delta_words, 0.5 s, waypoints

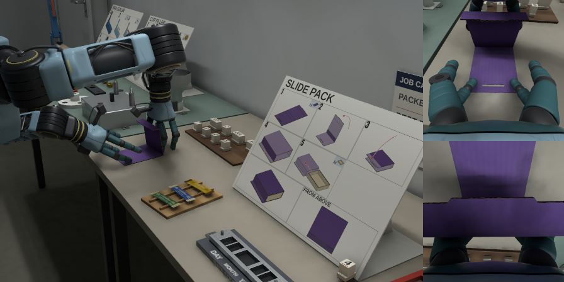R -146 541 1331, 0 100 0, -56 0 83, 40, tips 18 -28 131, 19 28 131, -19 29 131, -19 -29 131. L -247 527 1261, 70 53 49, 57 0 -82, 112, tips 19 66 131, 19 -66 131, -19 -38 132, -19 39 132. Base. Camera 1337, 0 37 93, 100 0 0

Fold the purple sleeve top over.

R up 1 tipaway 0 open 2t501500500i500501501m500500500r500500500 L right 1 down 9 away 2 tipaway 0m500501500r500500501 B500500500
